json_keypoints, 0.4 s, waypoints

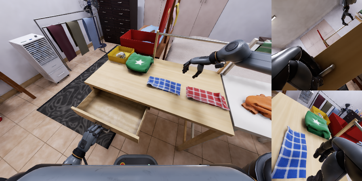R 594 -346 923, 3 4 -100, 77 64 5, 47, tips 17 15 124, 26 79 125, 6 79 125, -15 79 121. L 315 217 702, 74 -36 -57, -52 23 -82, 4, tips 17 -34 122, 24 -54 123, 6 -54 123, -13 -54 121. Base. Head 0 50. Camera 128 0 1310, 64 0 -77, 0 -100 0
{"right": {"points": [590.8, -351.2, 1043.2, 568.3, -367.6, 921.8, 619.7, -325.1, 924.8], "thumb": [16.8, 15.3, 123.7], "index": [26.4, 78.5, 124.9], "middle": [5.6, 78.7, 124.6], "ring": [-15.4, 78.8, 121.1]}, "left": {"points": [226.3, 260.0, 770.2, 309.1, 219.6, 692.5, 321.3, 214.2, 711.9], "thumb": [16.8, -34.0, 122.4], "index": [24.1, -53.8, 123.3], "middle": [5.6, -54.3, 122.9], "ring": [-13.2, -54.0, 120.9]}, "base": [0.0, 0.0, 0.000], "head": [-0.001, 0.872]}

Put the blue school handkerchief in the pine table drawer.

{"right": {"points": [616.3, -280.9, 1005.6, 591.8, -308.2, 884.9, 638.7, -245.6, 886.6], "thumb": [16.7, 10.0, 123.7], "index": [26.7, 83.5, 124.9], "middle": [5.6, 83.7, 124.6], "ring": [-15.7, 84.2, 121.2]}, "left": {"points": [224.5, 260.9, 770.5, 308.0, 220.3, 693.9, 318.5, 215.8, 710.3], "thumb": [21.8, -63.0, 109.4], "index": [23.1, -39.3, 116.0], "middle": [5.6, -47.2, 118.9], "ring": [-13.2, -48.1, 118.2]}}
